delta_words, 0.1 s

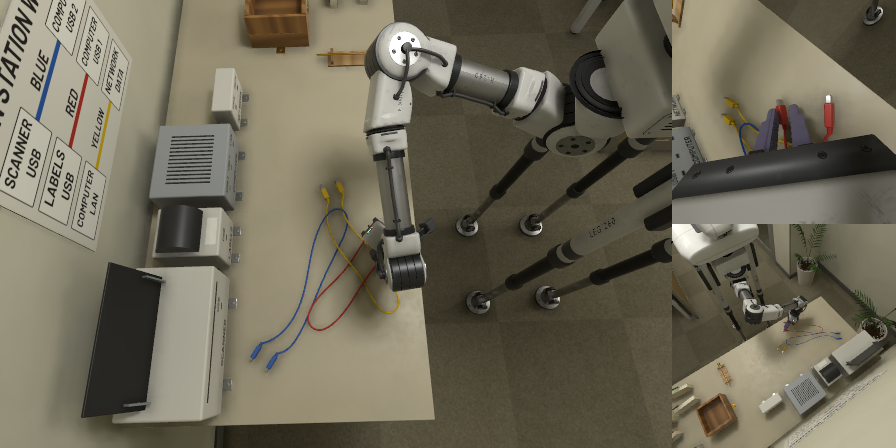R 89 863 309, -9 77 63, 76 46 -45, 17. Base. Camera 890, -2 94 35, 100 2 0

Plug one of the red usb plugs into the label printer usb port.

R left 2 down 8 away 2 tipaway 0 B500500500
